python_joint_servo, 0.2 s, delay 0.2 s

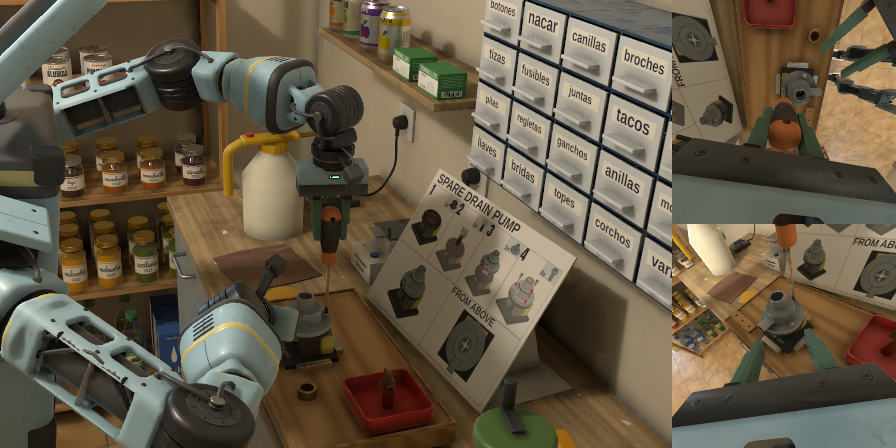R joints 72 54 -86 129 -148 38 44, 419 -78 151, 54 65 -53, 77 -64 1, 56. L joints 116 1 -107 59 -65 87 134, 520 -6 266, -1 0 -100, -98 18 1, 32. Torso joints 518. Base. Camera 79 -1225 877, 32 85 -42, 94 -33 3
right.servo_j([1.263, 0.940, -1.501, 2.260, -2.587, 0.657, 0.772])
right.gripper.move(0.056)
left.servo_j([2.030, 0.015, -1.866, 1.030, -1.131, 1.513, 2.338])
left.gripper.move(0.032)
torso.move(0.518)
base.move(0.000, 0.000, 0.000)

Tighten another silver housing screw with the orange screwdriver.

right.servo_j([1.268, 0.941, -1.499, 2.262, -2.585, 0.659, 0.771])
left.servo_j([1.995, 0.040, -1.794, 1.058, -1.203, 1.545, 1.399])
left.gripper.move(0.000)
torso.move(0.517)
